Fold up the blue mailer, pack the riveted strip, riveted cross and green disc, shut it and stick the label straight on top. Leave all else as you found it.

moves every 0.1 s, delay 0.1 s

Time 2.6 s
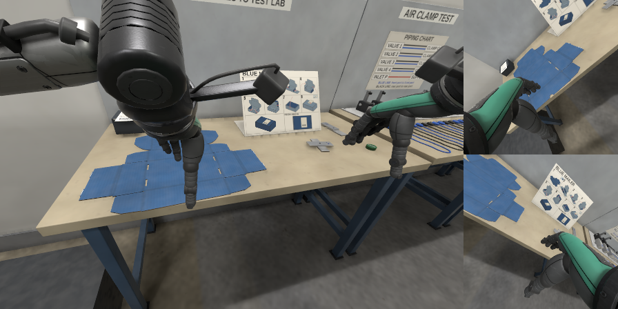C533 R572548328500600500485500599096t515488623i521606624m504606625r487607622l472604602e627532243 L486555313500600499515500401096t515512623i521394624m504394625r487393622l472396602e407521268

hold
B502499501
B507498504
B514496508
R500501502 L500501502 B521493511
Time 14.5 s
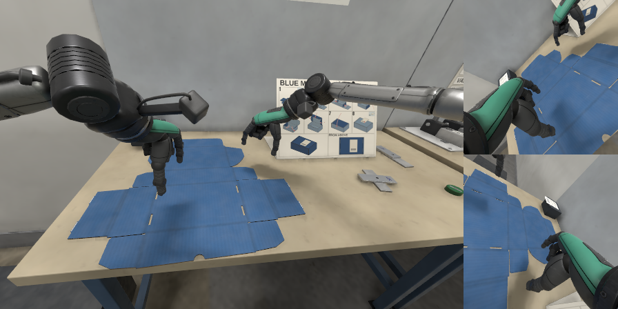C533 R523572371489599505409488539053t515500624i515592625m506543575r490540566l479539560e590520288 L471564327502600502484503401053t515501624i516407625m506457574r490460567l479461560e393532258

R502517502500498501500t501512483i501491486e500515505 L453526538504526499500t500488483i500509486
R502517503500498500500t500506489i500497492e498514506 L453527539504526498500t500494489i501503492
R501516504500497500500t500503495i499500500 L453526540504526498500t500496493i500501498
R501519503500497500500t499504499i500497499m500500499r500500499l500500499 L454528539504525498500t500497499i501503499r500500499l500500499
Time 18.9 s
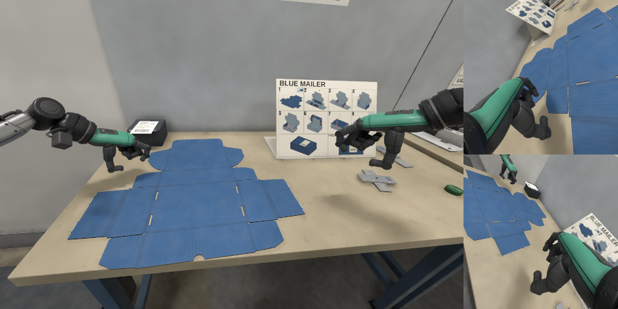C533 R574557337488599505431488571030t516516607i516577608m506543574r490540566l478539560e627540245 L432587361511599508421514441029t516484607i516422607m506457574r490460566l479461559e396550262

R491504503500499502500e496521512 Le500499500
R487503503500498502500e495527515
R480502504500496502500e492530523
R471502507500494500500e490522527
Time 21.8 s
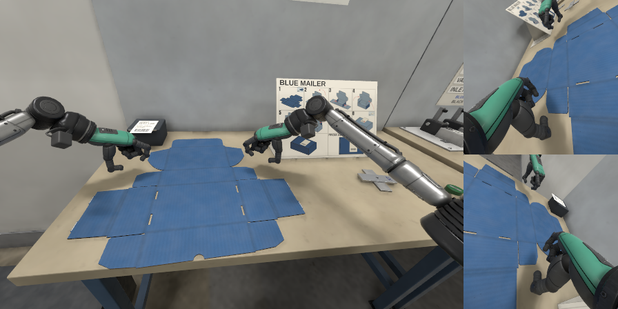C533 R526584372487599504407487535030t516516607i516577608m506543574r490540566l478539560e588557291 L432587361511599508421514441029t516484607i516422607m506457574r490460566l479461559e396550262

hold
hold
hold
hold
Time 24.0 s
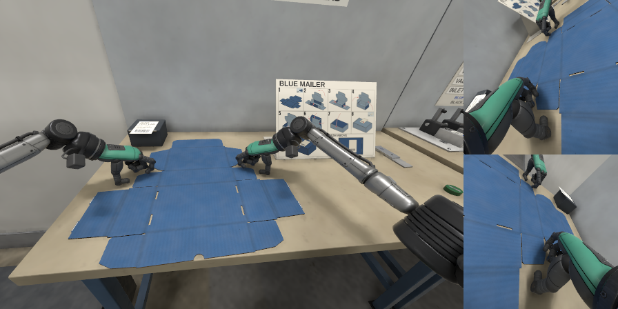C533 R523598376488599505407487533029t515517607i516577608m506543574r490540566l478539560e584563292 L433599361511599508421514441029t516483607i516422607m506457574r490460566l479461559e397555263

R491503499 L508502503
R490502499 L509501503
R491501499 L509501502
R491501498 L509501502
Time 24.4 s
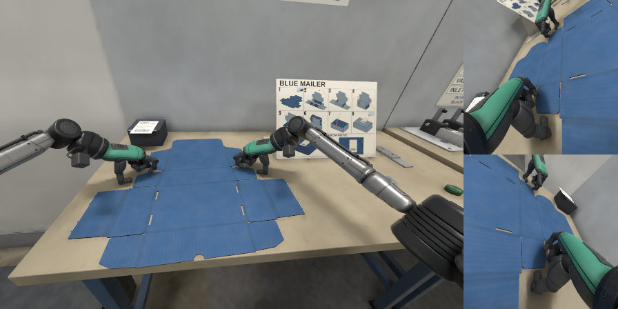C533 R521598375488599505407487533029t516516607i516577608m506543574r490540566l478539560e583563292 L436599362511599508421514441029t516484607i516422607m506457574r490460566l479461559e397555263

R492500498 L507500501
L506501501
hold
Rt503502499 Lt502498499
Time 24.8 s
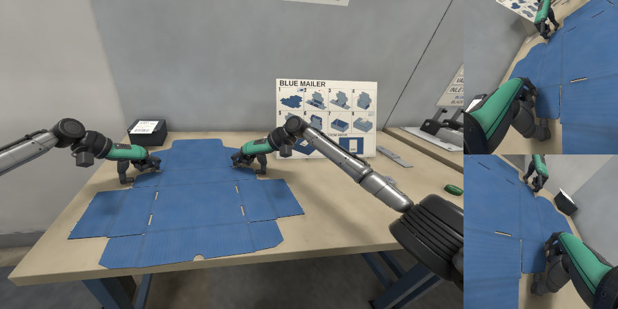C533 R519598375488599505406487533032t515514607i516577608m506543574r490540566l478539560e582563292 L437599362510599508421513441032t515486607i516422607m506457574r490460566l479461559e398555263

Rt503503499
L505501501t503497499
R494498499t504504499 L506497501
R493494499 L507493501t503496499
R492489499t504504498 L507488501
R492484498t504505497 L509485501t504495497
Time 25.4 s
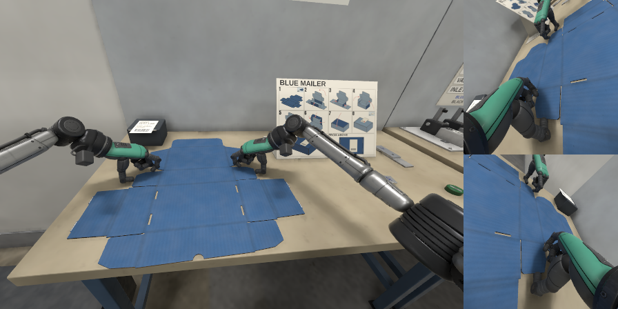C533 R519597374488599505406487533032t515514608i516577608m506543574r490540566l478539560e582562292 L438597362510599508420513441032t514486608i516422607m506457574r490460566l479461559e398554263

R490483497t505506497 L511483500
R489484497 L512484501t505494497
R487486497t505505497 L513486501t506494497
R488489498t505505497 L512489501e501492503
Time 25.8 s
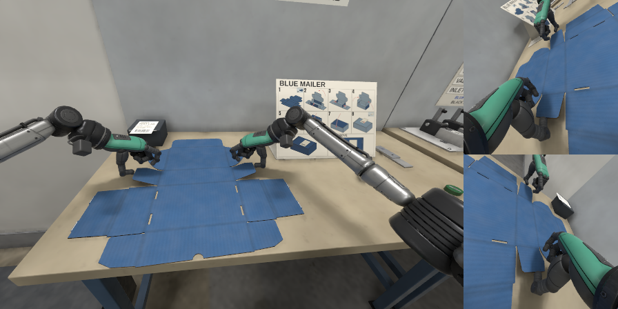C533 R518590375488599505406487533029t515516607i516577608m506543574r490540566l478539560e582560293 L439591362510599509420513441030t514484607i516422607m506457574r490460566l479461559e398552264

R497493499 L503494500
R508499502500501502500t505502498 L492500499500499498500t506498498
R518511505502507507500e521509489 L481512499504493494500t504500499
R522519506505513512500t499497501 L477519499509487491500t499503501
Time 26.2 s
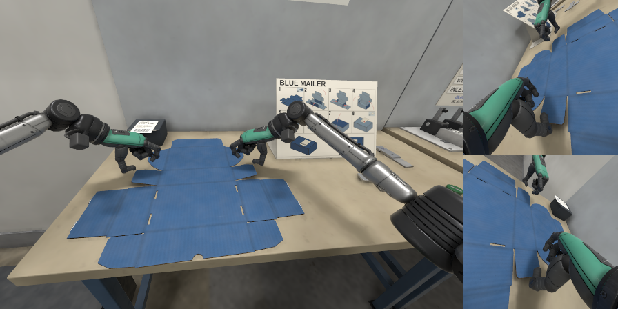C533 R519587374486599505407485533025t520521605i516577608m506543574r490540566l478539560e582559293 L438589362512599509421515440025t520479605i516422607m506457574r490460566l479461559e398550264

R515523502505513511500t497496502 L485521499509487491500t496504502
R502518500504509508500t496496502 L497517500506491494500t496504502
R488510499502505504500 L511510503502495497500
R480504498 L519504504
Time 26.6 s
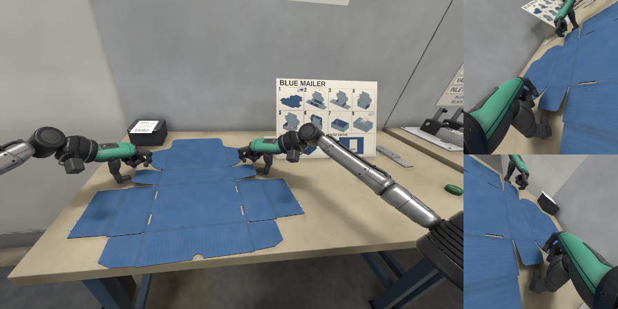C533 R522595376475596514416471546029t517517607i516577608m506543574r490540566l478539560e591566287 L434596363520596521433529431029t517483607i516422607m506457574r490460566l479461559e391557256

R481493498499499499500 L519493504500501501500
R487485499499498498500 L513485503499502502500
R488478499497497495500 L513479502496503503500
R484478497495496493500 L517479502492504504500t499500500
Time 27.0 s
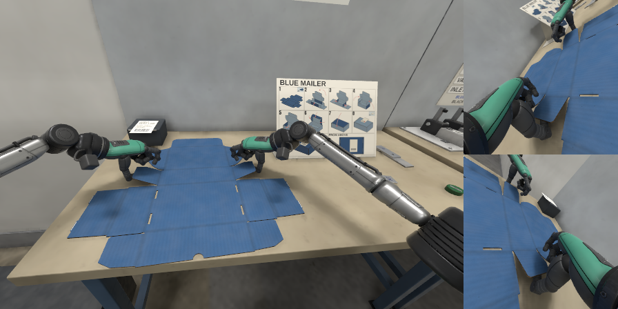C533 R516592376476596513415473546029t516516607i516577608m506543574r490540566l478539560e589565288 L441593364519596519433527431029t516484607i516422607m506457574r490460566l479461559e393556258

R479480497492497493500 L521481503490503504500e518480522
R477485497490500495500t499500500 L523484505489500502500
R473488497489505499500 L526488506490496498500
R472492497489508503500t500500499 L528493506490492493500t501500499
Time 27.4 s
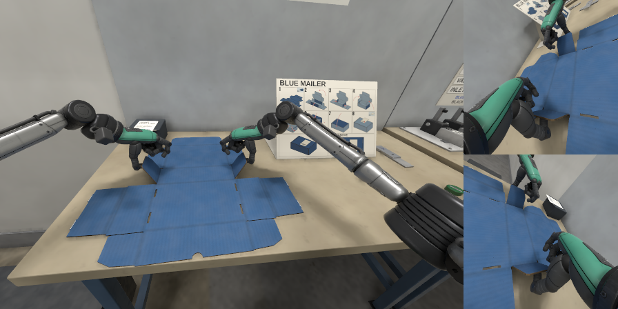C533 R508585374483599501413485546029t515516607i516577608m506543574r490540566l478539560e580559294 L449586365516599506430515430029t515484607i516422607m506457574r490460566l479461559e399549265

R472500498490511506500 L527500506491489491500
R474507498491513507500e491503502 L525506507493487490500
R477515498491513507500t501500500 L522514506493488490500t501500499
R481518499491511508500 L518519505494489490500
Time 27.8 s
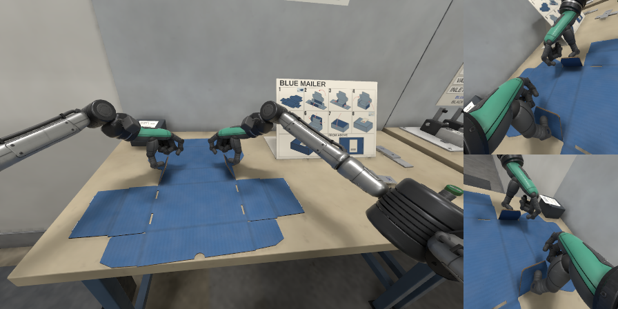C533 R496586373475596490422486561029t515516607i516577608m506543574r490540566l478539560e573558296 L460587367528596497444514419029t516484607i516422607m506457574r490460566l479461559e405549270

R487520499492510507500 L513520504495490491500
R492519500494509506500 L507520503497491493500
R497515500 L503515501498494496500t500501500
R499511499499502502500 L501511500
